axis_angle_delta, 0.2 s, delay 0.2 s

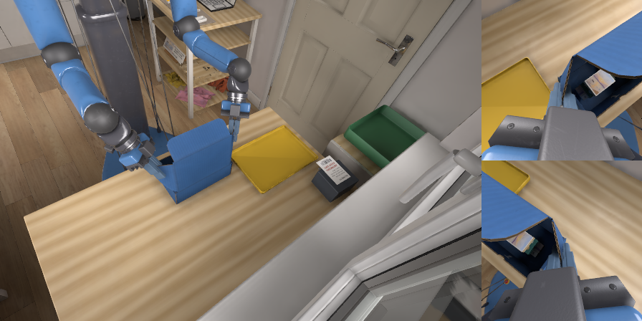R 564 -135 159, 47 37 -80, 70 -71 8, 7. L 564 138 159, 47 -37 -80, -69 -72 -8, 6. Base. Camera 1000 -291 834, -40 46 -79, 61 78 14

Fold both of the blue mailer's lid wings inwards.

right position: -1.1 1.1 -0.4; rotation: 0.13 -0.11 -0.99 16.5; gripper: 0.0
left position: -1.0 -1.1 -0.4; rotation: -0.13 -0.10 0.99 16.8; gripper: 0.0
base: 0.0 0.0 0.0
